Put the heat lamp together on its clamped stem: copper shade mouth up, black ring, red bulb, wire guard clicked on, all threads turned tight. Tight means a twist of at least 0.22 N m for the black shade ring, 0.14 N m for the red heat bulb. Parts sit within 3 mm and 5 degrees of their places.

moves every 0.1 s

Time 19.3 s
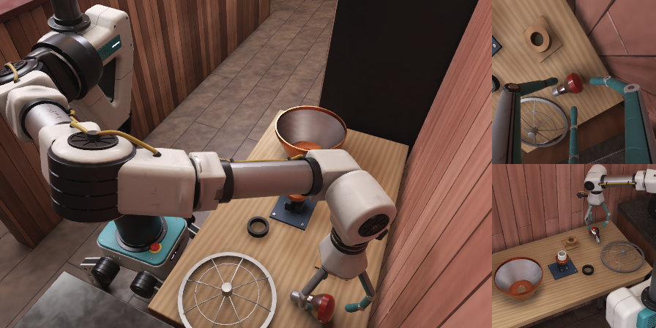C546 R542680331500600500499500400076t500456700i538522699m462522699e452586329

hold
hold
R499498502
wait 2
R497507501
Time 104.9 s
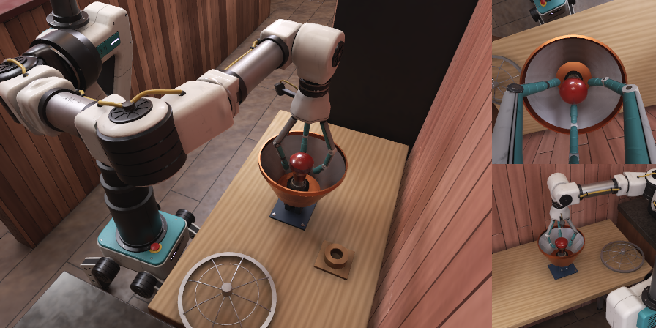C546 R535656403500600500591500542066t500461700i534520699m466519699e465585343

R500499501500421500500
R499499501500421500500e502510499
R499499502500421500500
R499499502500421500500e502509500
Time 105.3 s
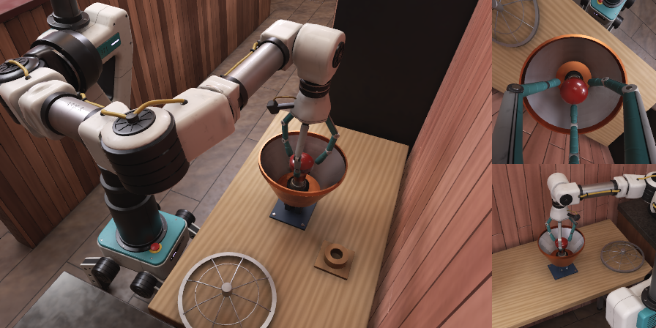C546 R535656403500600500526500596066t500461700i534520699m466519699e466588342

R500499502500420500500
R499498502499420499500e501506500
R499499501500420499500
R499498501500421499500
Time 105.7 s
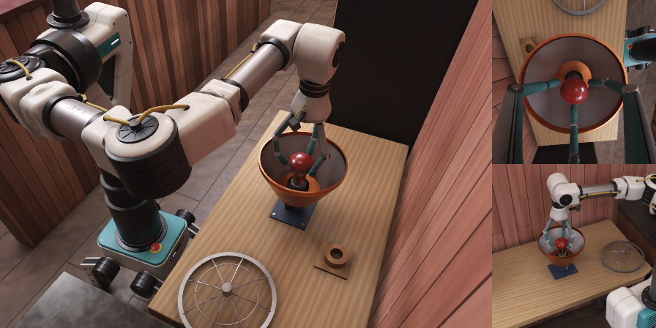C546 R535656403500600500443500582066t500461700i534520699m466519699e466590342

R499499501500421500500e501510499
R499499501499425500500
R500499502500445500500
R500498502500468500500
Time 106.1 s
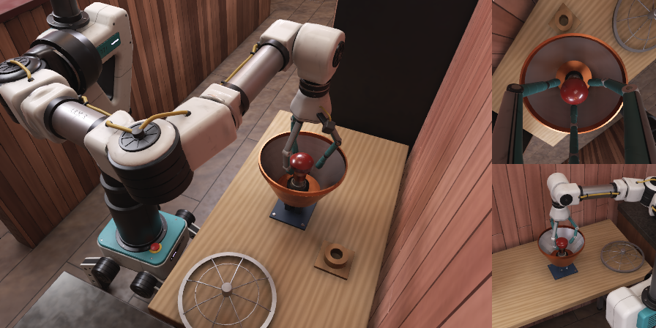C546 R535656403500600500401500516066t500461700i534520699m466519699e467593342

hold
hold
hold
hold
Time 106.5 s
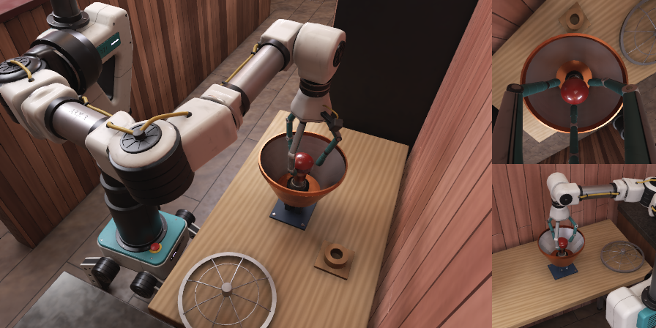C546 R535656403500600500400500504066t500461700i534520699m466519699e467594342

R499500501500501500500t500503500i498499500m502499500
R499500501500502500500t500509500i493496500m507496500
Rt500512500i490494500m510494500
R499499501500506500500t500502500i499499500m502499500
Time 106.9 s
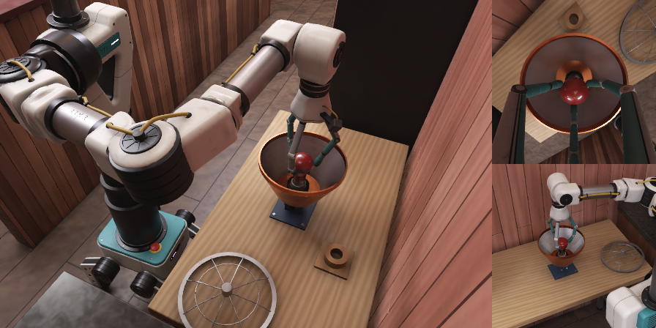C546 R535656403500600500400500506054t500468700i530517700m471517700e467594342

R499499502500523500500t500505498i493496498m506496498e498495499
R499499501499544500500t500512496i485491496m514492496
R499499501499560500500t500517495i478488494m520488494
R499499502499567500500
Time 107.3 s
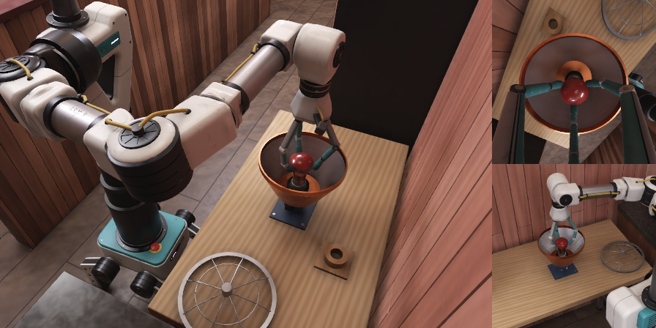C546 R535656403500600500413500550052t500468699i529517699m472516699e467592342

R499498502500570500500e499493500
R499498502500571500500
R499498502500571500500
R499498502500571500500
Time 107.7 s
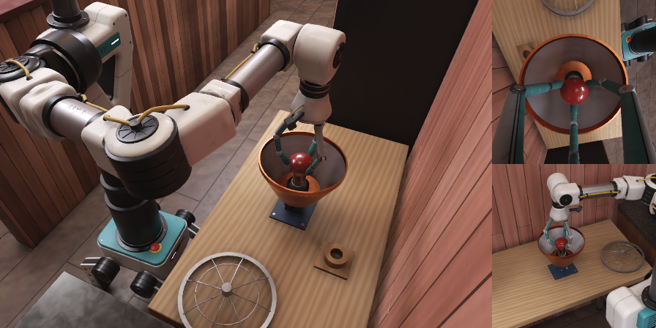C546 R535656403500600500472500596052t500468699i529516699m472516699e466590342

R499498502500571500500e498491500
R499498502499571500500
R499498502499571500500
R500498502499571500500
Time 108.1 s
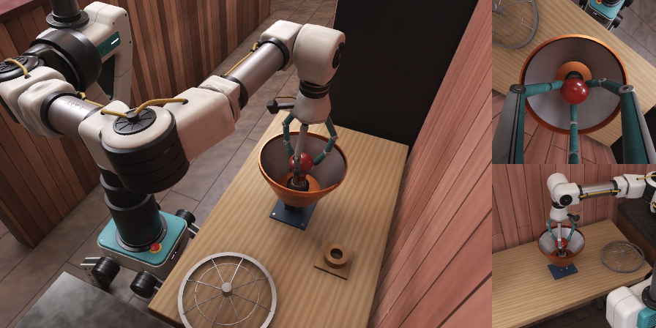C546 R535656403500600500548500588052t500468699i529516699m472515699e466587342

R500498502500572500500e498492500
R500498502500572500500
R500498502500572500500
R500498502500571500500e499490502
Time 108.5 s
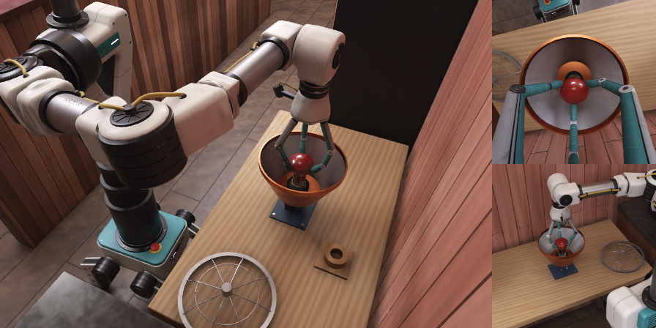C546 R535656403500600500596500529052t500468699i528516699m472515699e465585343

R500498502500571500500
R500498502500571500500
R500498502500571500500e498489501
R500498502500571500500
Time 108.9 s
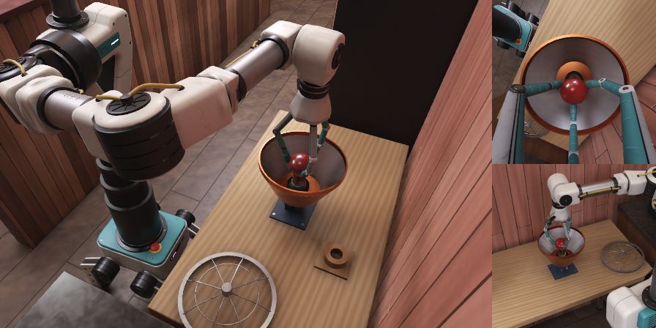C546 R535656403500600500589500454052t500468699i528516699m471515699e465582343

R500498502499572500500
R500498502500572500500i481488495m520491495e499489503
R500498502500572500500
R500498501500571500500e497486503
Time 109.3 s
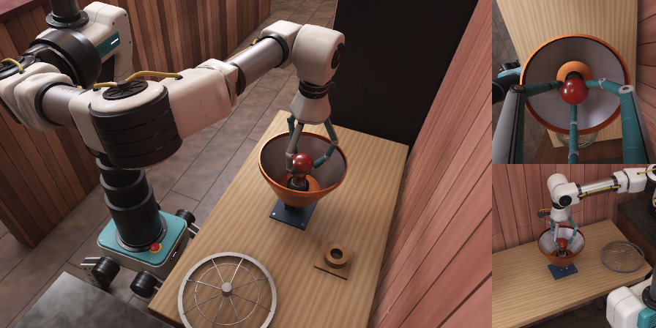C546 R534657403500600500530500405052t500468698i528517699m472516699e464578344

R500498501500571500500
R500498501500568500500
R500498501500550500500
hold
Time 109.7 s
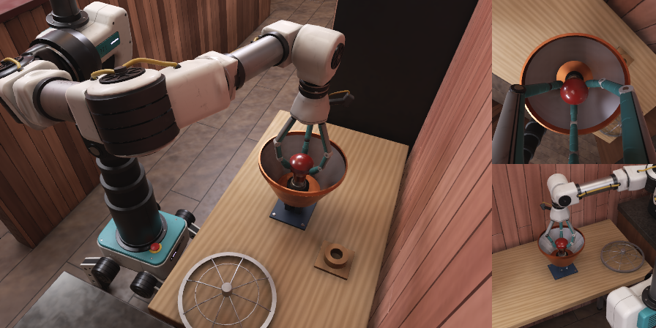C546 R535657403500600500464500407052t500468698i528517699m472516699e464574346

R500498501500512500500
hold
hold
hold
R500498501500501500500t500511498i485491496m515492496
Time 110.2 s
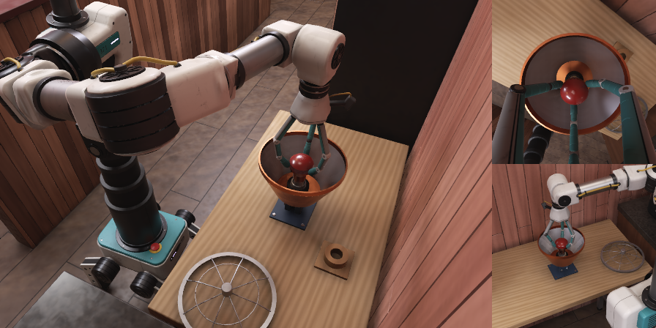C546 R535657403500600500458500409052t500468698i528517699m472516699e464573346

R500498501500498500500t500504499i495497499m505497499
R500498501500484500500t500499500i501500500m499500500
R500498501500465499500t500499500i501500500m499501500e499506496
R499498501500446500500t500498500i502500500m499501500
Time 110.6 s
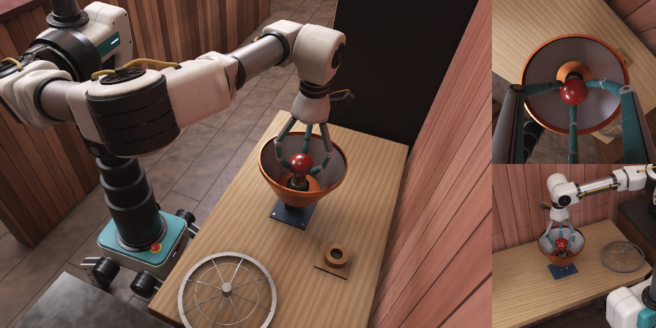C546 R535656403500600500478500402056t500467699i530518699m468517699e464574345

R499499501500433500500t500498500i502501500m500502500
R499499501500426500500t500496500i504502500m498502500e502515495
R499500501500423500500t500497500
R499499501500421500500
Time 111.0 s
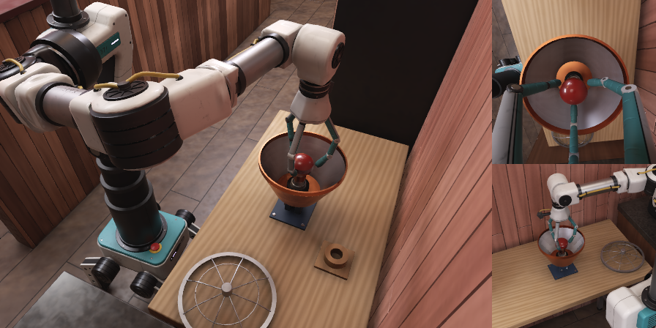C546 R535656403500600500554500416063t500463699i533519699m467519699e464578344

R499499501500421500500t500498500e502513497
R499499501500421500500m499501500
R499499502500421500500t500498501
R499499502500420500500e502512498
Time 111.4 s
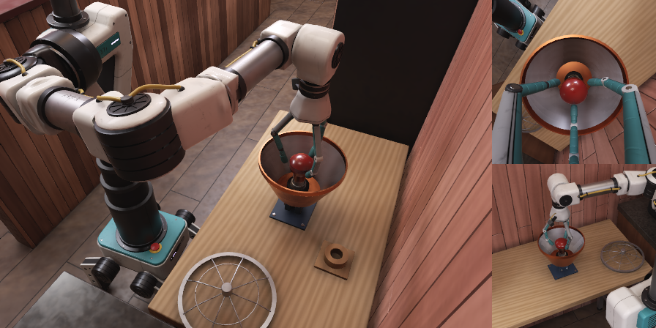C546 R535656403500600500599500487065t500461699i533519699m466520699e465582343

R500499501500420500500
R500499501500420500500
R499499501500421500500e502513498
R499499501500421500500
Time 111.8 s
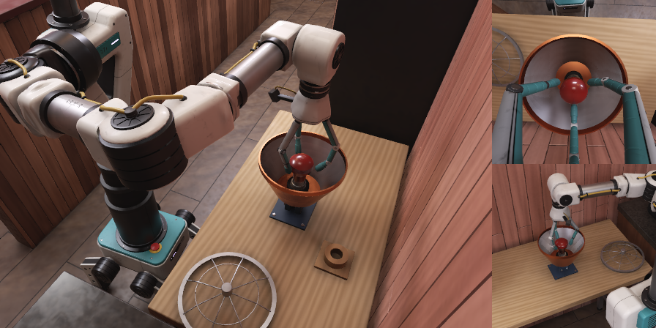C546 R535656403500600501574500567066t500460700i533519699m466520699e465586342

R499499502500421500500e501508499
R499499502500420500500
R499499502500420499500
R499499502500420499500e501509499
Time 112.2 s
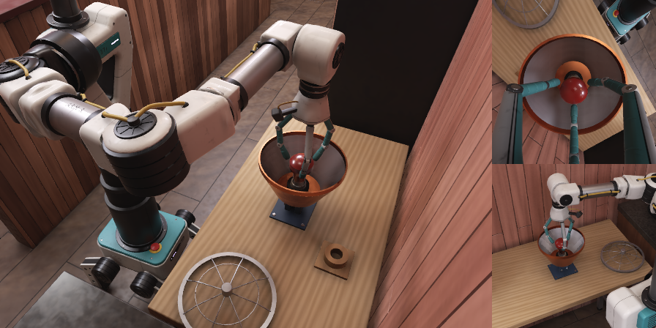C546 R535656403500600501496499600066t500460700i533519699m466520699e466589342

R500499501499421499500
R500499501499421500500
R499499502499421500500
R500499502500420500500e501509499
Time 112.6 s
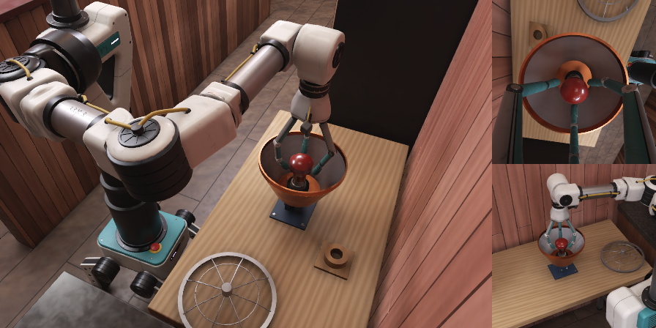C546 R535656403500600500421500562066t500460700i533519699m466520699e467592342

R499499501500424500500
R499498501500444500500
hold
hold
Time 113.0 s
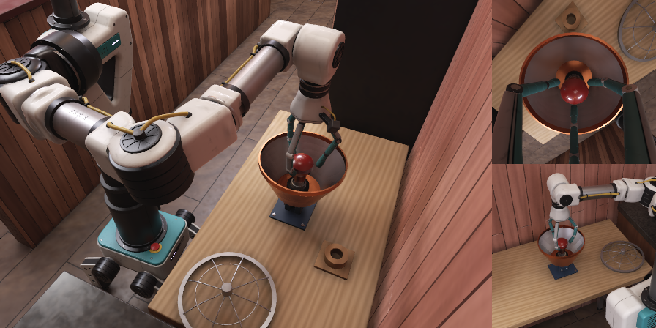C546 R535656403500600500400500508066t500460700i533519699m466520699e467594342

hold
hold
hold
Rt500503500i498499500m502499500
R500499501500502500500t500508500i493496500m507496500
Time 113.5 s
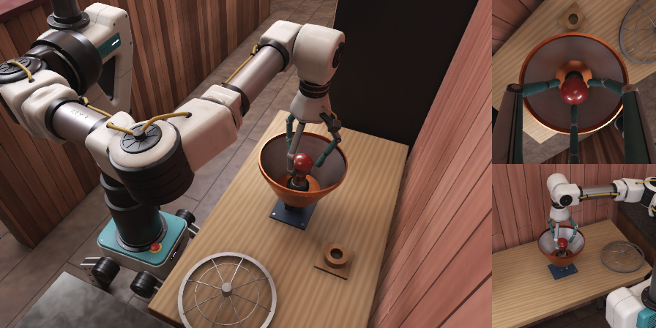C546 R535656403500600500400500506063t500462700i533519699m467519699e467594342

Rt500512500i490494500m510494500
R500499501500506500500t500502500i499499500m501499500
R499499502500523500500t500504498i493496498m506496498e498496499
R499500502500544500500t500511497i484491496m514491496
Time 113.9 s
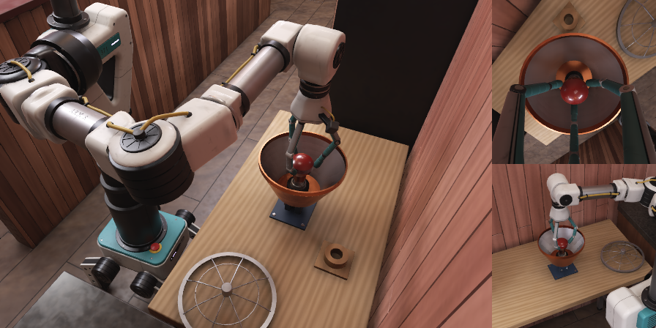C546 R535656403500600500402499520054t500467699i530516699m471517699e467594342

R499499502500560500500t500516496i478489494m520488494
R499499502500567500500
R500499502500570500500e498493499
R499499502499571500500
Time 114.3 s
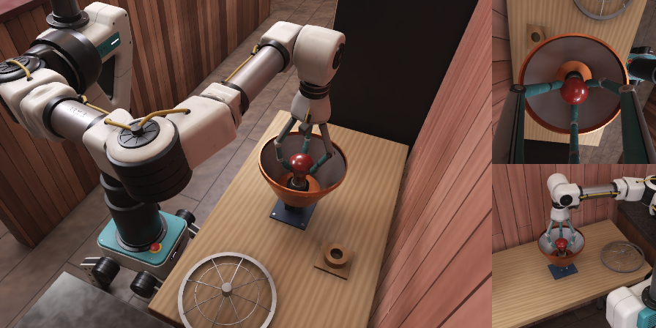C546 R535657403500600500439500580052t500468699i529516699m472516699e466592342

R499499502499571500500i478491494
R499499502500571500500
R500499502500572500500e498492500
R500499502500572500500
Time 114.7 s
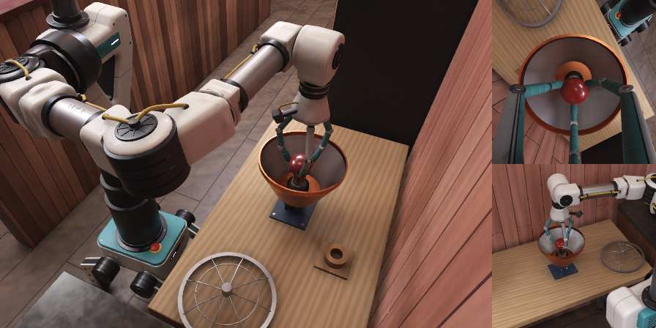C546 R535657403500600500513500599052t500468699i529516699m472516699e466589342

R500499502500572500500
R500499502500571500500
R500499502500571500500e498491500
R500499502500571500500
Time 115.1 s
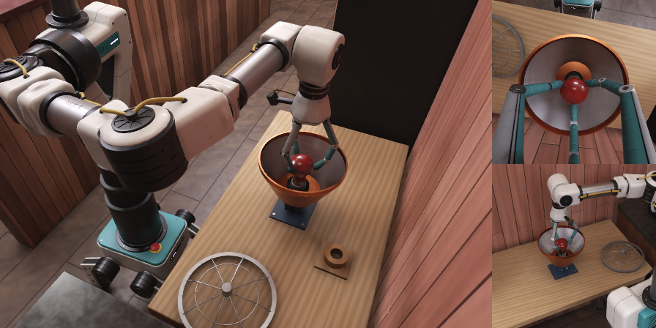C546 R535657403500600500579500561052t500468699i529516699m472516699e466587342

R500499502500572500500
R500499502500572500500
R500499502500572500500e498490501
R500499502500571500500
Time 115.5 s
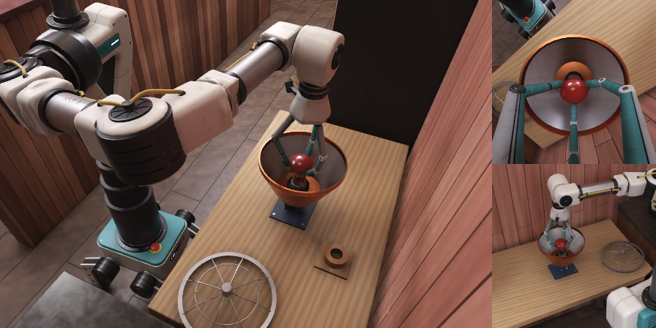C546 R535657403500600500599500488052t500468699i528516699m471516699e465584343

R500499502500571500500
R500499501500571500500
R500499501500572500500i481490495m521490495e498489502
R500499501500572500500
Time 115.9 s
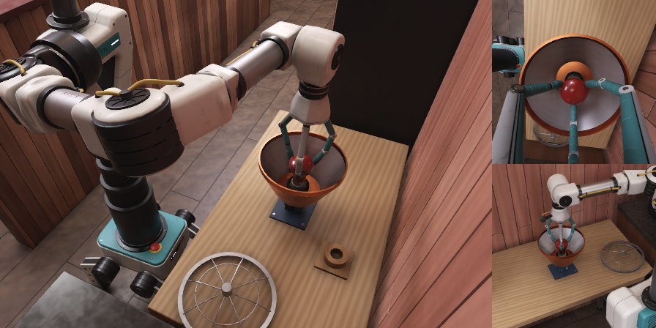C546 R535657403500600500562500421052t500468699i528516699m471516699e465580344

R500499501500572500500
R500499501500571500500e497488502
R500499501500571500500
R499499501500568500500
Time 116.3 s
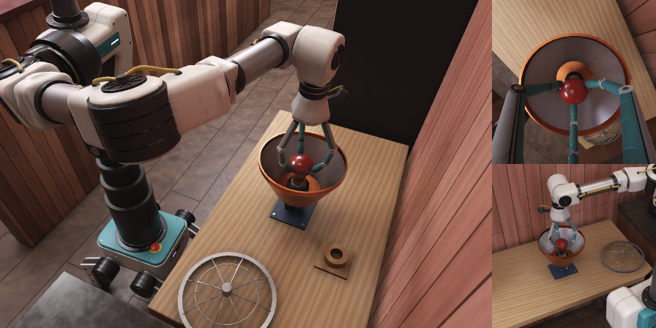C546 R535657403500600500489500401052t500468699i528516699m471516699e464576345

R499499501500550500500
R499498501500529500500
hold
hold
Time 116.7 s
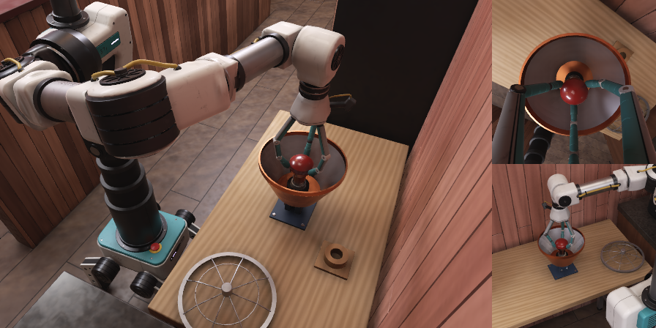C546 R535657403500600500456500410052t500468699i528516699m471516699e464574345

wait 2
R499498501500501500500t500511498i484493496m516492496
R499498501500498500500t500504499i495498499m505497499
R499498501500484500500t500499500i501500500m499500500e501502500
R499499501500465500500t500499500i501501500m499501500
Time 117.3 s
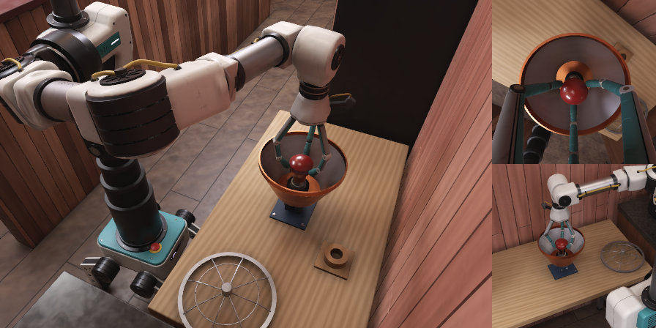C546 R535657403500600500463500407055t500467699i529517699m470517699e464574345

R499499502500446500500t500498500i502501500m499501500
R500499502500433500500t500498500i502501500m499502500e501512496
R500499501500426499500t500496500i503502500m497502500
R500499501500423499500t500497500
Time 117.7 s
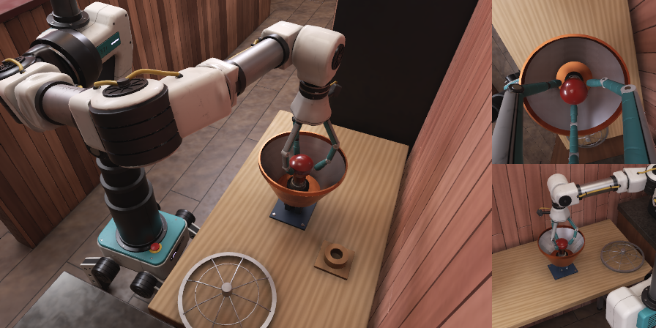C546 R535657403500600500533500406061t500463699i532519699m468519699e464577344

R499499501500421500500i502501500
R499499501500421500500t500499500e502513497
R499499501500420500500t500499500
R499499502500420500500t500498501
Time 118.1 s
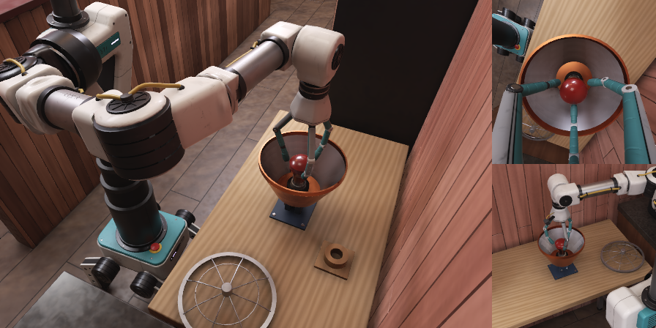C546 R535657403500600501593500464064t500462699i533519699m467519699e465582343

R499499502500420500500i501500501e502512498
R500499501499420500500
R500499501500421500500
R499499501500421500500e502511499
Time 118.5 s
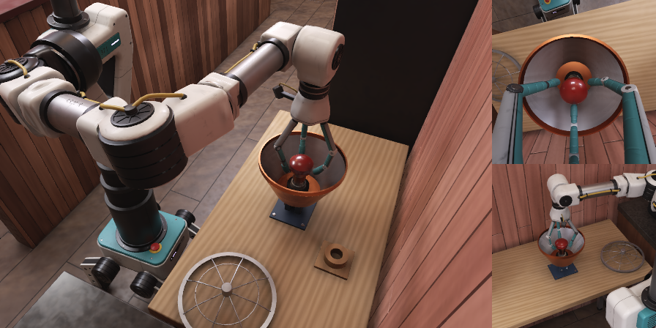C546 R535657403500600500588500548066t500460700i534519700m467519699e465585343

R500499502500420500500
R499499502500420499500
R499500502500420500500e501509499
R499499501500420500500
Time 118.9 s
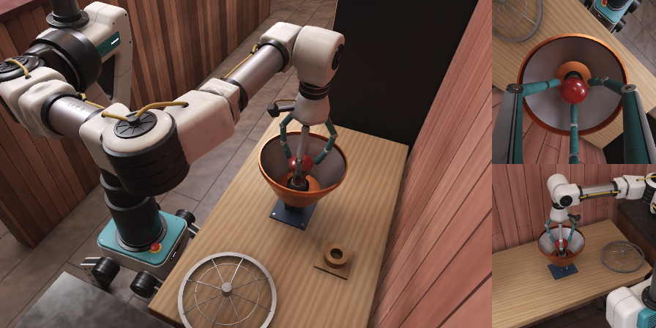C546 R535657403500600500519500598066t500460700i534519700m467519699e466589342

R500499501500420500500
R499499502500420499500
R499499501500420499500e501508499
R499499501500420499500
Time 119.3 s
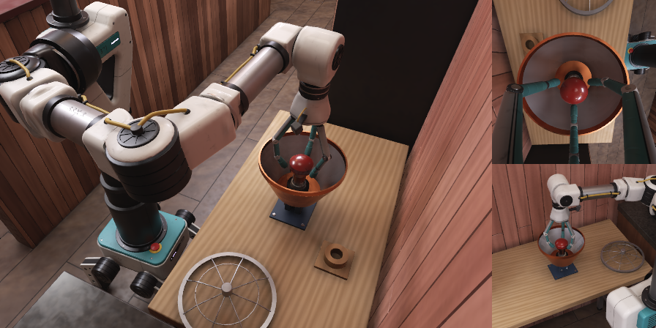C546 R535657403500600501437499578066t500460700i534519700m467519699e466592342

R500498501499421499500
R500499502499425500500
R499499502499445500500e501506500
R499499502500468500500
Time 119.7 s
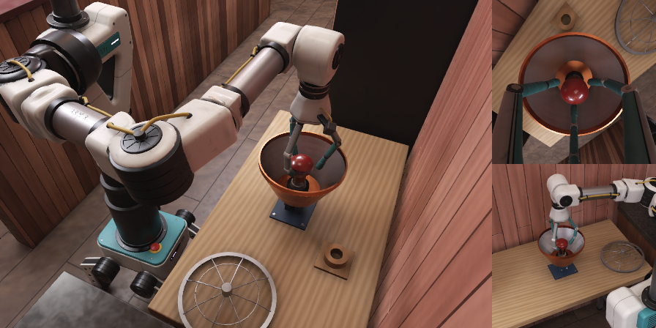C546 R535657403500600500401500515066t500460700i534519700m467519699e467594342

R499499501500486500500
hold
hold
hold
R499499501500501500500t500503500i497498500m502499501
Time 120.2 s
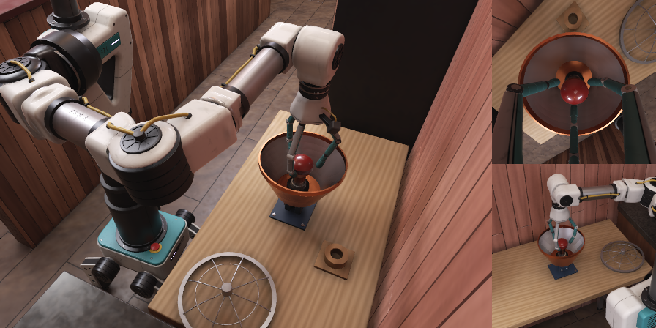C546 R535657403500600500400500507066t500460700i534519700m467519699e467594342

R499499501500502500500t500509500i492496500m507496501
R499499502500503500500t500512500i489494500m510494501
R499499502500506500500t500504499i495497499m505497499
R500499502500523500500t500507498i488493497m511494497
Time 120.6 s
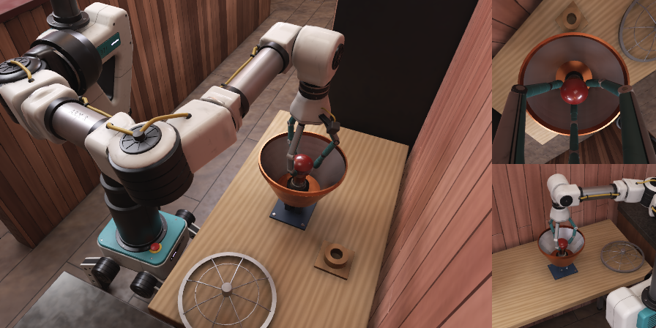C546 R535657403500600500401500510054t500467700i530517701m471517701e467594342

R500499502500542500500t500514496i480489494m518489494e499495500
R500499501500558500500t500516496i477488493m520488494
R500499501500565500500m519487494
R499499501500568500500
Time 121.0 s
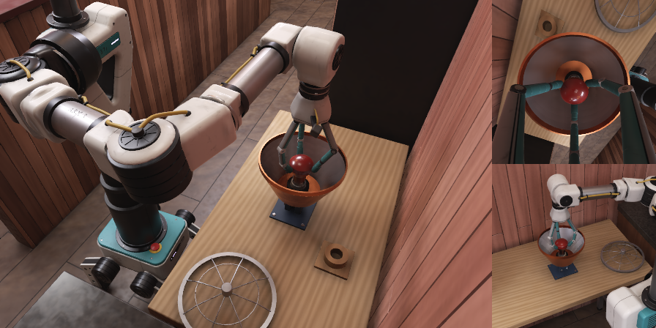C546 R535657403500600500419500559052t500468699i529516700m473517699e466593342

R499499502499569500500e499494500
R499499502499569500500i478489493
R500499502500570500500
R500499502500570500500e498491500
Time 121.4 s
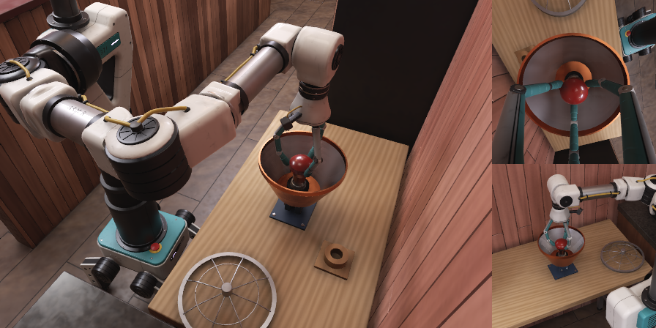C546 R535657403500600500481500598052t500468699i528516699m472516699e466591342

R500498502500570500500
R500498502500569500500
R500499502500569500500
R500499501500569500500e498492500
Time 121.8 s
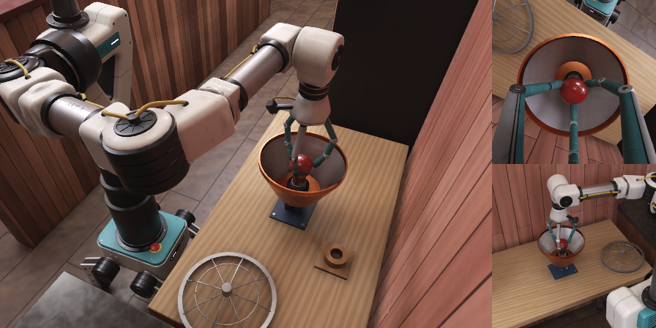C546 R535657403500600500554500584052t500467699i528516699m472515699e466588342

R500498501500570500500
R500498502500570500500
R499499502500570500500
R499498502500569500500e498492500
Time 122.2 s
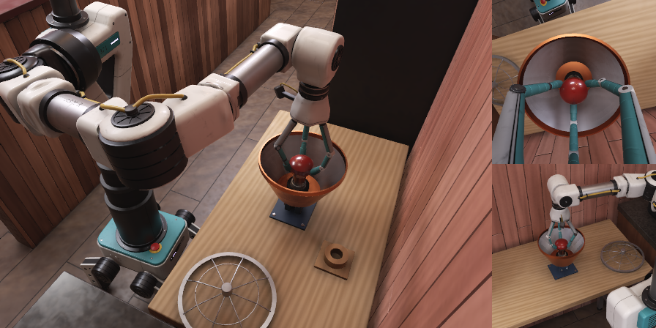C546 R535658403500600500597500523052t500467699i528516699m472515699e466585343

R499498502500569500500
R500498501500569500500i480489494m521489494e498490501
R500498501500567500500
R500498502500556500500
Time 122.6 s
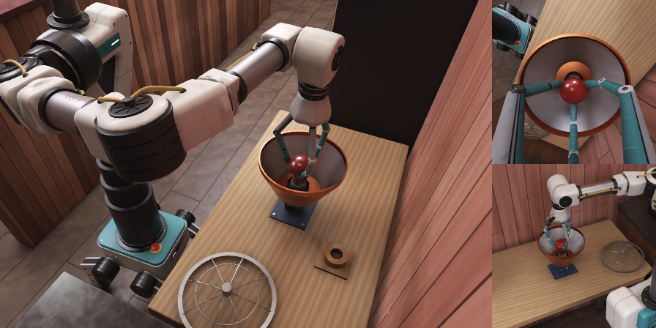C546 R535658403500600500587500451052t500467699i528516699m471516699e465582343

R499498502500543500500
R500498502500532500500
R499498502500526499500e498494500
R499498502500524499500
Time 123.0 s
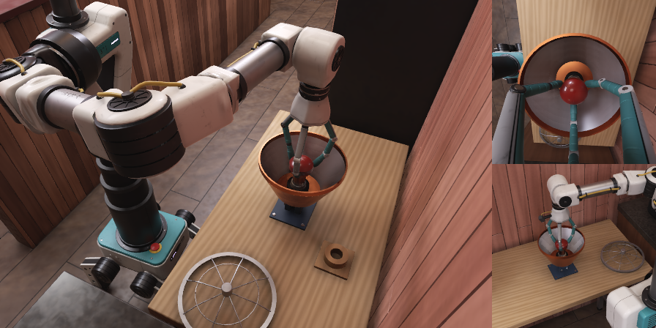C546 R535658403500600500559500419052t500468699i528516699m471516699e465581344

R499498502500524500500
R500498501500524500500i481487494
R500498501500524500500
R500498502500523500500
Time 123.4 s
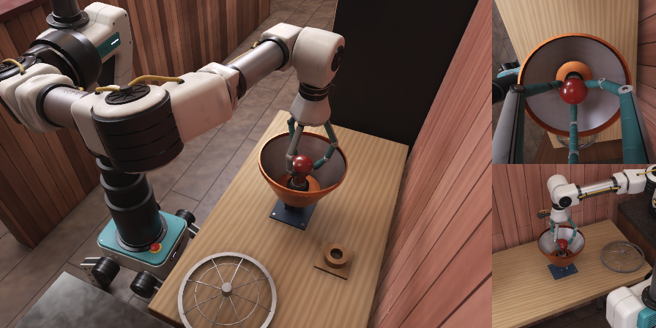C546 R535658403500600500536500407052t500468699i528516699m472516699e465579344

R500498502500523500500
R500498502500523500500
R500498502500524499500e498495500
R500498502500524499500
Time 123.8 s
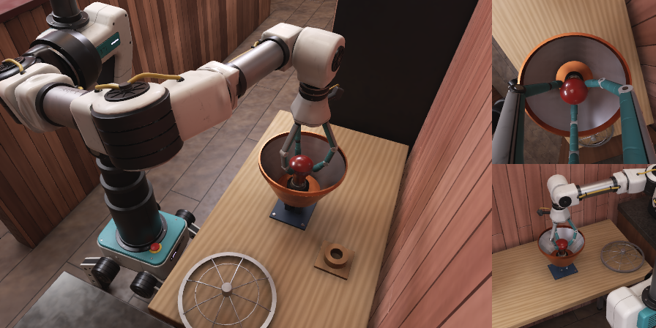C546 R535658403500600500511500401052t500468699i528515699m472517699e465578344

R500498502500524500500
R500498502500524500500i479489494m519486494
R500498502500523500500
R500498502500519500500
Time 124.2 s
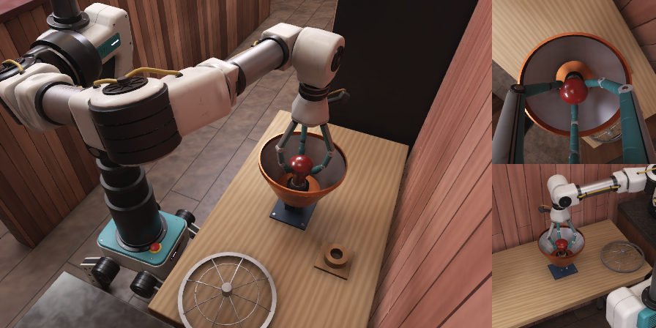C546 R535658403500600500485500401052t500468699i529515699m473518699e464577345

R500498502500514500500i478491494m518484494
R499499502500500500500
hold
hold
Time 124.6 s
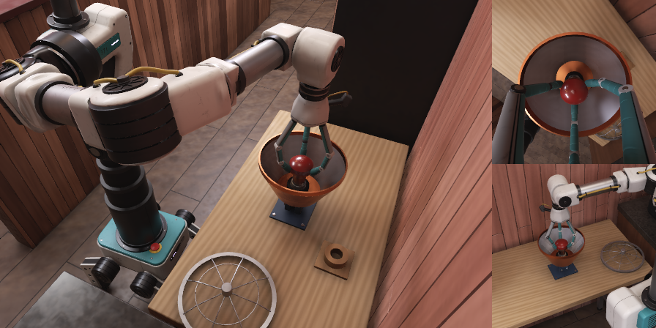C546 R535658403500600500479500402052t500468699i529516699m472517699e464577345

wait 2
Rt500514497i479491494m518485494
R499499502500501500500t500507499i490495498m509493498
Rt500499500i501500500m500500501
Rm499500500
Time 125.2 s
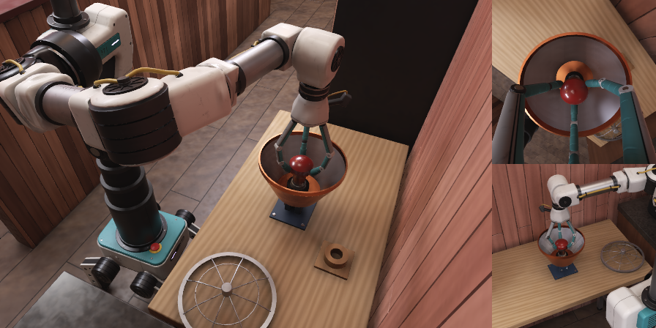C546 R535658403500600500480500402054t500468699i529517699m471518700e464577345

R499496501500500500500t500498500i501501500m498500500
R499485500t500498500i501501500m498500499
R497472497500499500500t500497500i502501500m497501500
R489462486t500492500i507504500m493504500
